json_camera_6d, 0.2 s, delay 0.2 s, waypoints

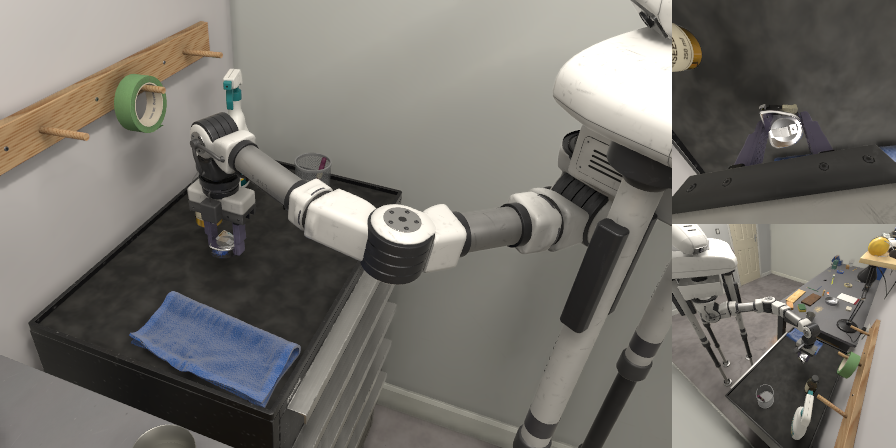R -204 36 1111, -3 81 59, 92 25 -30, 46. Camera 754, 5 -81 -58
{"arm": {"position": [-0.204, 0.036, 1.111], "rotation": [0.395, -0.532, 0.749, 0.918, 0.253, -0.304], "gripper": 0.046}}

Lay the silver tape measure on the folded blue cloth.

{"arm": {"position": [-0.244, 0.087, 1.037], "rotation": [0.375, -0.534, 0.758, 0.927, 0.242, -0.288], "gripper": 0.036}}
